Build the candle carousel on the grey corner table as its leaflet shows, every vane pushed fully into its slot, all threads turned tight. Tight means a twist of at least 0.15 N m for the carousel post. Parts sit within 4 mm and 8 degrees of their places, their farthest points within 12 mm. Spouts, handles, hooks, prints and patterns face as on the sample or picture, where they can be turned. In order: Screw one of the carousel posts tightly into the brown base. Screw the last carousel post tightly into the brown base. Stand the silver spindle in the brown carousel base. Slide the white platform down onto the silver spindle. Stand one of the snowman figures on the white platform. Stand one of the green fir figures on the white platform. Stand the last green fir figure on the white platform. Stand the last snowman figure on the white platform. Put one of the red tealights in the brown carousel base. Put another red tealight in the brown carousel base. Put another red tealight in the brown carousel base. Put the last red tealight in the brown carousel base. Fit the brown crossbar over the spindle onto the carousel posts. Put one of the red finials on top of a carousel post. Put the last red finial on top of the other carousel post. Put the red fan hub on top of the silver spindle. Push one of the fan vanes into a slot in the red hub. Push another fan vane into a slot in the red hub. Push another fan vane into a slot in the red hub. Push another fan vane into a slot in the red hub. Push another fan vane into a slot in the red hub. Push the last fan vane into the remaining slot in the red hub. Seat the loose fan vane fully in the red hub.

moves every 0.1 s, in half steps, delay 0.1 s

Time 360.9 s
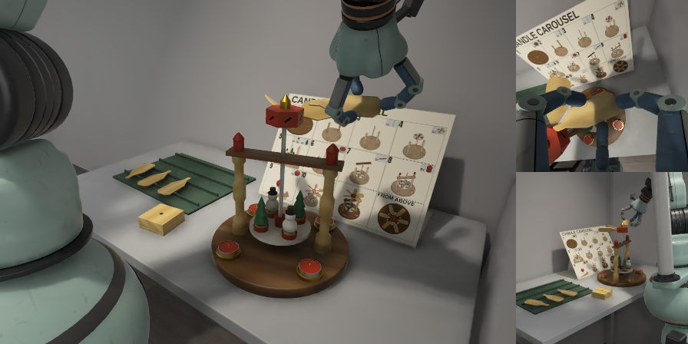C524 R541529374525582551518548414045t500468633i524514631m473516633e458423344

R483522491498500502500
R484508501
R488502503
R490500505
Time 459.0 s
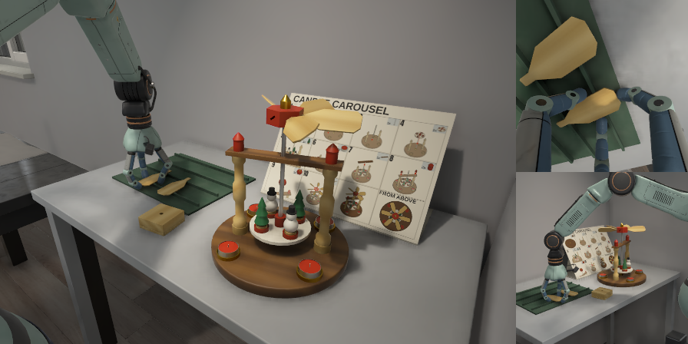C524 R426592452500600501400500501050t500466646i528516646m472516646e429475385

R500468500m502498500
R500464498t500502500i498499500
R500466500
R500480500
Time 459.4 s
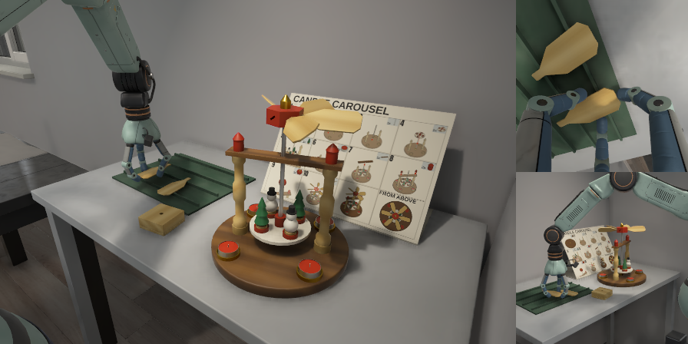C524 R426585452500600501400500501050t500467646i528516646m472516646e429471383

Ri498499499
hold
hold
R511486483
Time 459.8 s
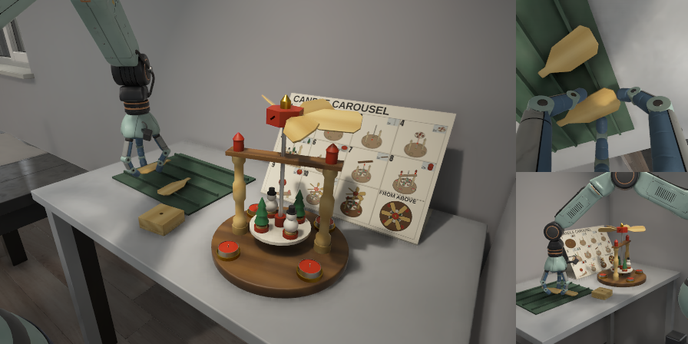C524 R426584452500600501400500501049t500467646i528516646m472516646e429470382

R523472462498502500500
R537456439494504498500
R548444421490508493500
R555436414487510489500
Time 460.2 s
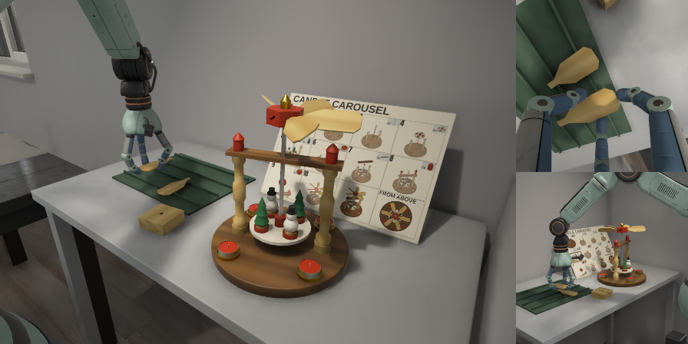C524 R432577442502600498400502503049t500467646i528516646m472516646e432458375

R555434412485510489500
R557432412483510489500
R557434414483510487500
R557434416485510487500i499499500m502497499
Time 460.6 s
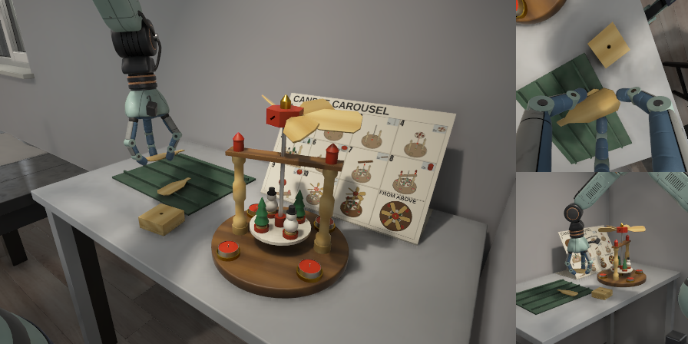C524 R444563423509599488401510510049t500467646i528516646m472516646e436445362

R557432414485510487500
R559432414485510487500
R559434416485510487500
R561434416485510487500
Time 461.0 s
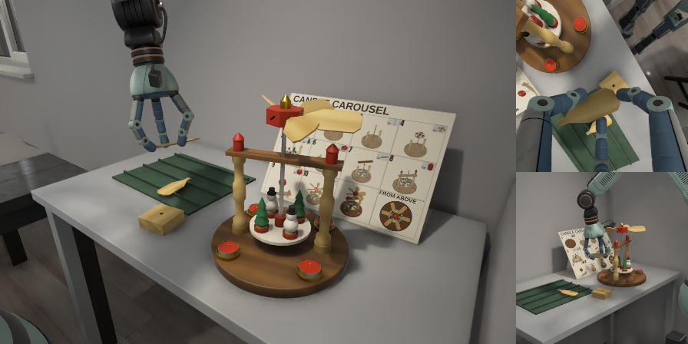C524 R457548404517596478403521516049t500467646i528516646m471515646e438435348

R563434415485510487500
R565436417485510485500
R565438417485510485500
R567442417485508485500
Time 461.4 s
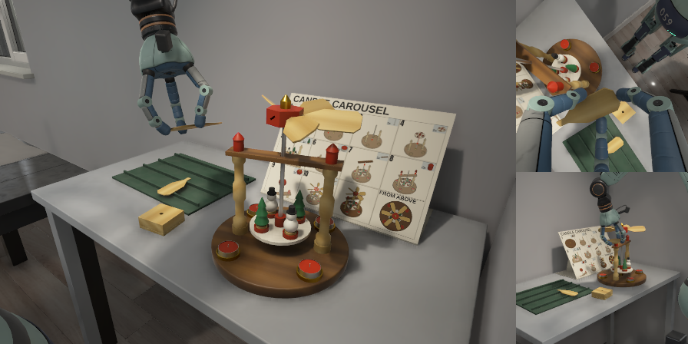C524 R471534385524591467407532520049t500467646i528516646m471515646e439428335

R569442417485508485500
R571446417487510485500
R566454421489508485500
R555466438491506487500
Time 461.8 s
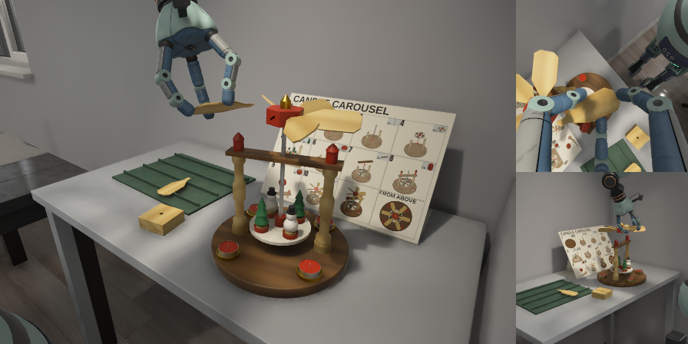C524 R485522367530585458412542523049t500467646i528516646m471515646e438424324

R539480457493504491500
R522492478
hold
hold
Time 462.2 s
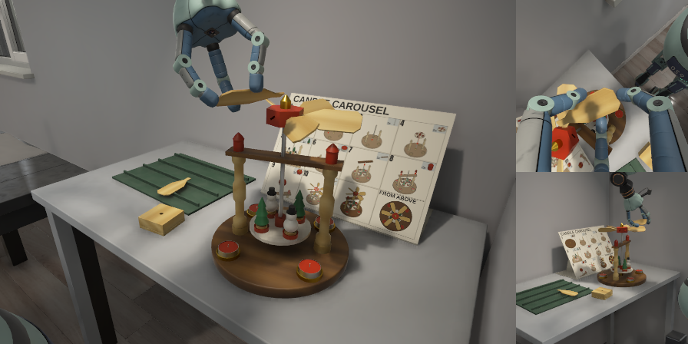C524 R492519359533582454415547523049t500467646i528516646m471515646e438423322

hold
R495514510
R489528517500500498500
R482538525502498498500
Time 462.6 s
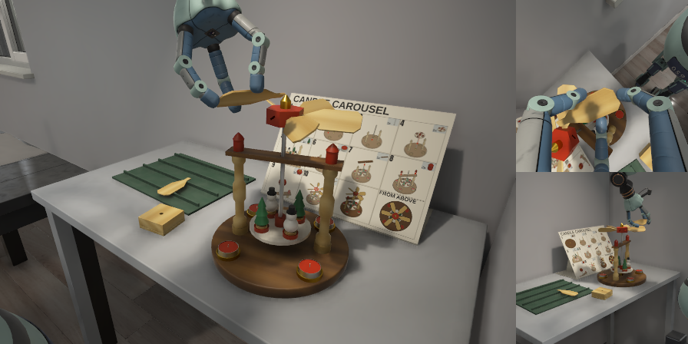C524 R492521360534582454415548523049t500467646i528516646m471515646e439424324

R480542529
R486538527502498500500
R496528522
R503514514502500500500
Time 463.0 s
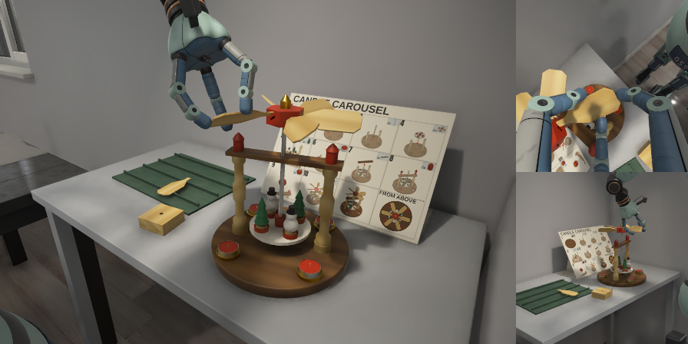C524 R489529366535582455415548523049t500467646i528516646m471515646e440426330

R505504508
hold
R502500502
hold
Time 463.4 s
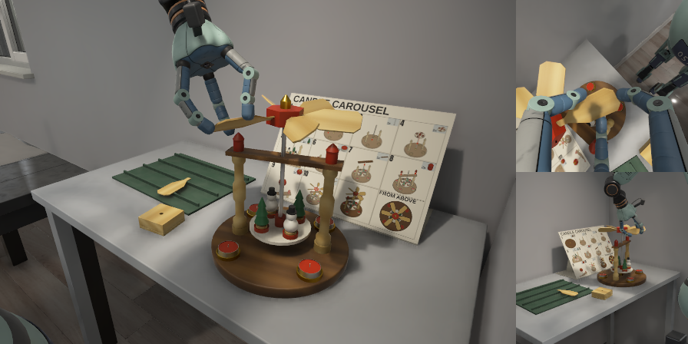C524 R489530367535582455415548523049t500467646i528516646m471515646e441427331

hold
R504498500
R506498502
R506500504
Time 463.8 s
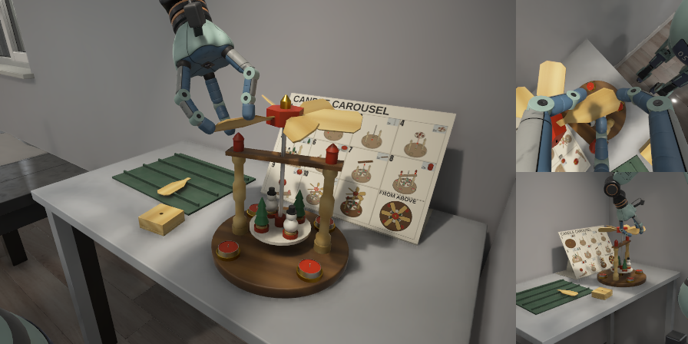C524 R490530368535583456415548523049t500467646i528516646m471515646e441427332

R504500504
R502500502
hold
hold
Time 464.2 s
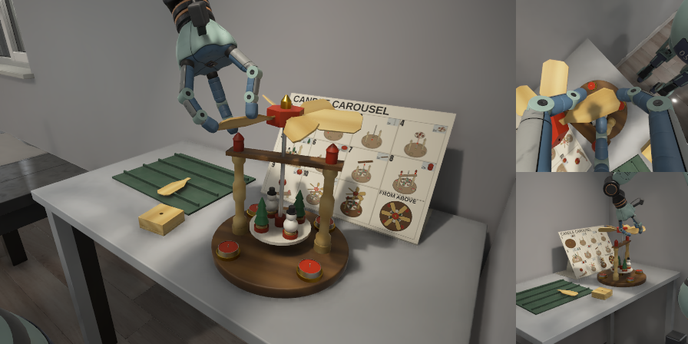C524 R491530368535583456415548523049t500467646i528516646m471515646e442427332

R504502502
R508502505
R510502505502498500500
R508500505
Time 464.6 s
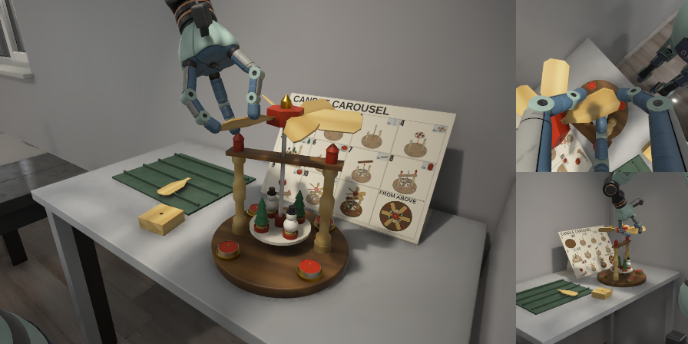C524 R492530369535583456415548523049t500467646i528516646m471515646e442428333

R508500505500498500500
R506502504500498500500
R504500504
hold
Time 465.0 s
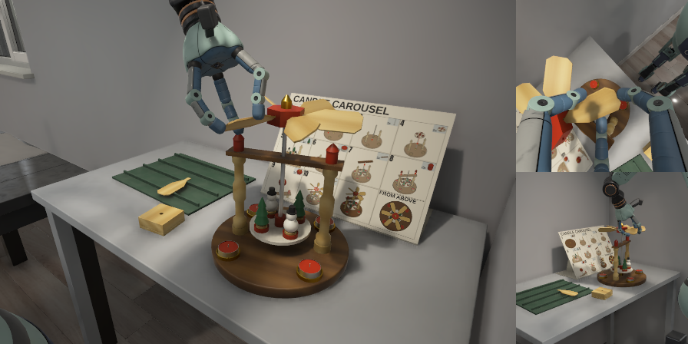C524 R493530370535583457415548522050t500467646i529516646m472515646e442428333

R502500500
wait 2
R502500502
R504500504
hold
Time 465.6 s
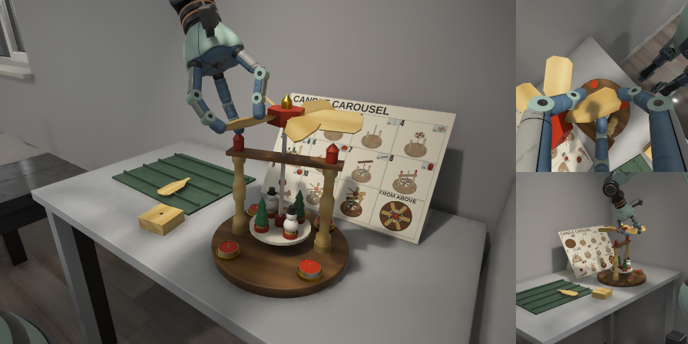C524 R493530370535583457415548522050t500467646i529517646m472516646e443428333

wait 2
Ri498499500m501499500
Rt500501500i499500500m501500500
Rt500498500i502501500m498501500
Rt500495500i504502500m496502500
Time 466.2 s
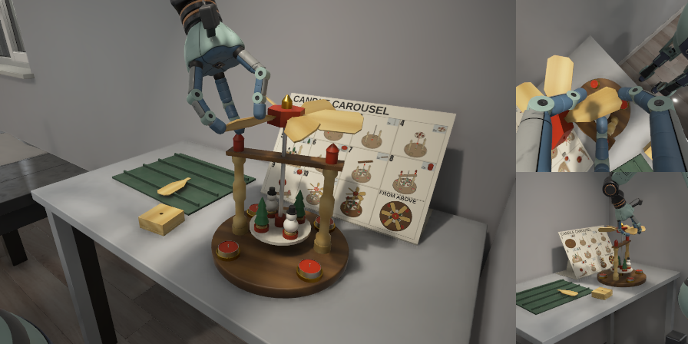C524 R493530370536583457415548522051t500467646i530518647m472517646e443428333

hold
Rm497501500
Rm497501500
Rt500499500m498501500
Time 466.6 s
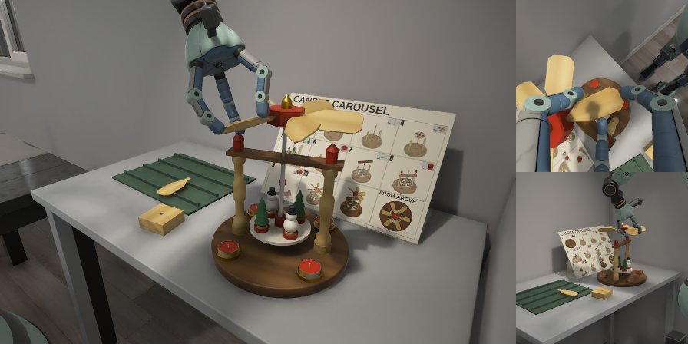C524 R494530370536583457415548522060t500462646i534519647m468518646e443428333

R496500496
R489498491
R482486499
R477468514
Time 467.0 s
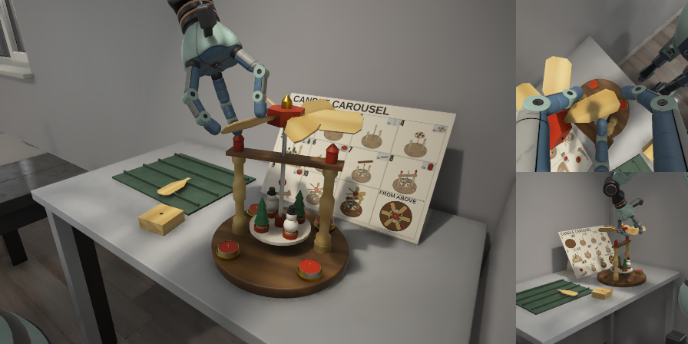C524 R491529369536583457415548522062t500461646i534520647m467519646e441427332

R467478536504498504500
R455510559507494513500
R450544572509490517500
R452566575511490517500
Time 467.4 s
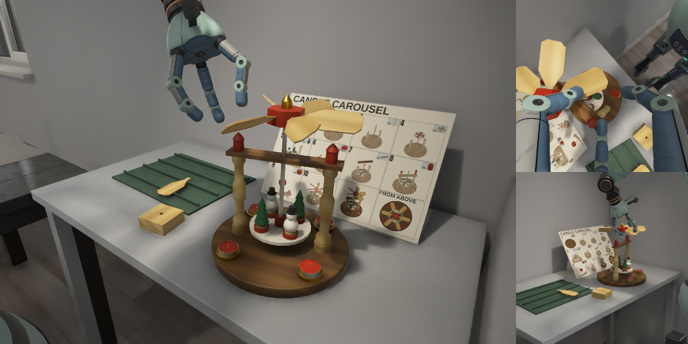C524 R483530381531587462411541520062t500461646i534520647m467519646e441429336

R452574573513490517500
R452576571513490517500
R452574571513490515500
R450574572515488515500
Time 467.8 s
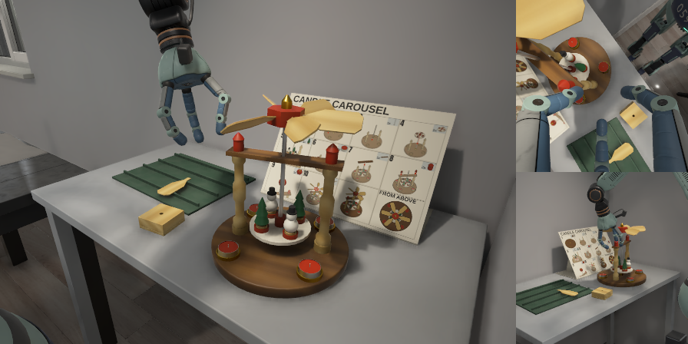C524 R472546397523593471406529516062t500461646i534520647m467519646e442435348

R448570576515488517500
R446568578515490517500
R446564580515490515500
R446560580515488515500
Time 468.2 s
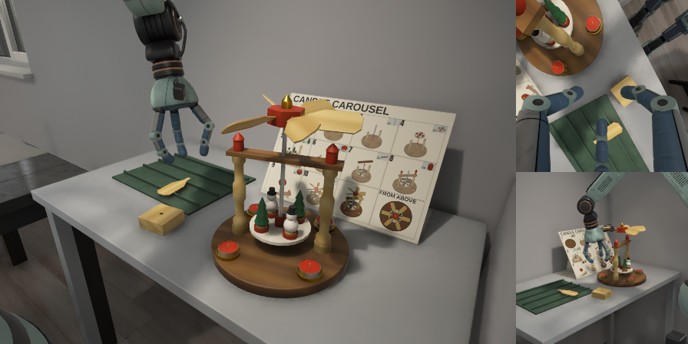C524 R460561414514597482402516510062t500461646i534520647m467519646e441444360

R444558582515488515500
R444558582517488515500
R448562578517488513500
R454566571515490513500
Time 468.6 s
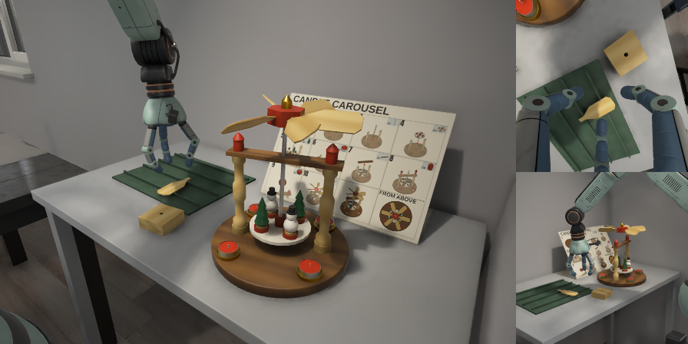C524 R448573432505600493400506503062t500461646i534520647m467519646e439455371

R464566553513492511500
R484556527510494507500
R495538510
R500518502
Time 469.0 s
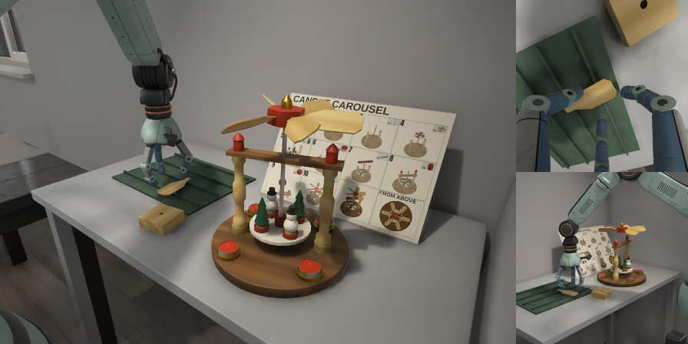C524 R443585440500600499400500498062t500461646i534520647m467519646e438463377

R500504500502500500500
hold
hold
R500516498
